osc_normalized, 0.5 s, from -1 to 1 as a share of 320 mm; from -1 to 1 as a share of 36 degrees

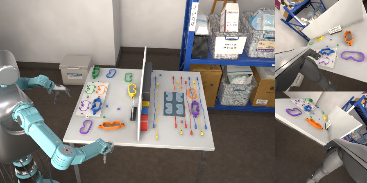R 391 -443 91, 1 0 -100, 91 41 0, 72, tips 15 -12 123, 15 106 123, 6 44 74. L 400 86 233, 0 0 -100, -100 0 0, 96, tips 15 12 123, 21 -106 124, 4 -106 125. Base. Camera -301 -1421 1483, 55 58 -60, 73 -69 1

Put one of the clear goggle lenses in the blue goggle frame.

[0.000, 0.000, 0.000, 0.000, 0.000, 0.000, -0.50, 0.000, 0.000, 0.000, 0.000, 0.000, 0.000, 0.000, 0.000, 0.000, 0.000, 0.000, 0.000, 0.000, 0.000, 0.000, -1.00, 0.000, 0.000, 0.000, 0.000, 0.000, 0.000, 0.000, 0.000, 0.000, 0.040, -0.381, 0.252]
